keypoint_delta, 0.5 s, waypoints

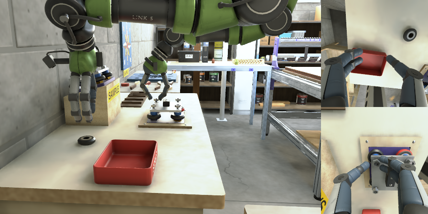R -20 214 1046, 0 100 0, 100 0 2, 22, tips 0 -20 145, 12 19 146, -12 19 146. L -167 160 610, 0 100 0, 0 0 100, 54, tips 0 36 145, 12 -35 146, -12 -35 146. Base. Camera 291, 0 24 97, 100 0 0

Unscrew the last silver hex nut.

R501506500510500500490500498t500507500i500495500m500495500 L500500500500499495500500504t500500500i500500500m500500500 B500500500
